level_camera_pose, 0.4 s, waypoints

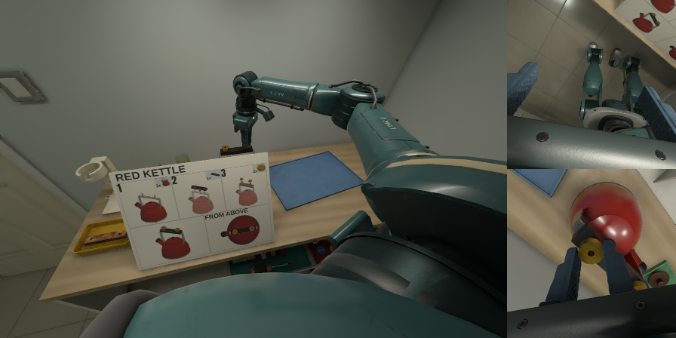R -25 365 539, -2 100 2, -33 1 -94, 26. L -363 67 66, 0 100 0, 82 0 57, 110. Base. Head -34 43. Camera 566, 0 68 73, 100 0 0
R494591385498600502467501406026 L409517266500600500582500557110 B500500500 E500500

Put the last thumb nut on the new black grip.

R494593385499600501404499473019 L409517267
